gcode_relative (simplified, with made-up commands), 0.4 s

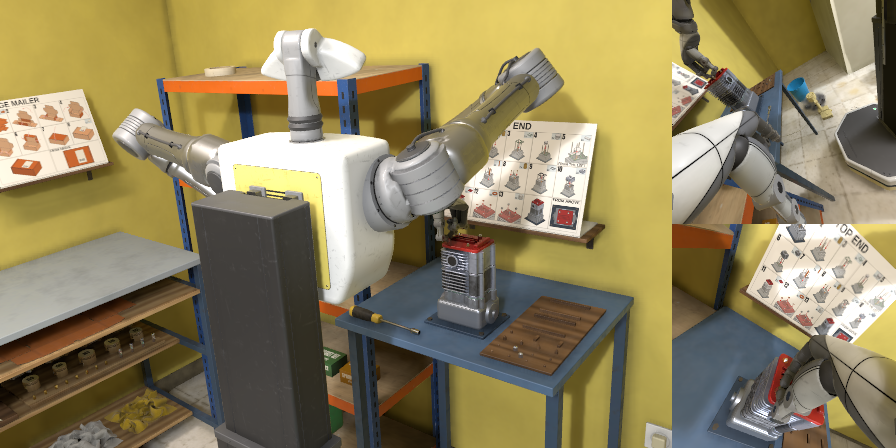R 555 -8 241, 0 1 -100, 99 -17 0, 0, tips 18 40 123, 19 60 124, 7 47 77, -11 44 69. L 311 360 116, 0 0 -100, -30 95 0, 74, tips 9 10 133, 16 -112 134, 6 -47 81, -11 -43 72. Base. Camera -827 -788 817, 73 61 -31, 62 -78 -8

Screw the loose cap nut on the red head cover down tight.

T1 G91 G1 X-0.6 Y0.5 Z0.2 A0.2 B0.0 C-43.4 S0.5
T1 M100 (thumb) 0.8 4.0 -1.3
T1 M100 (index) 0.3 -1.7 -1.0
T1 M100 (middle) 0.2 0.1 -3.1
T1 M100 (ring) 0.0 0.6 -4.0
T2 G91 G1 X0.0 Y0.3 Z0.0 A0.0 B0.0 C0.0 S73.9
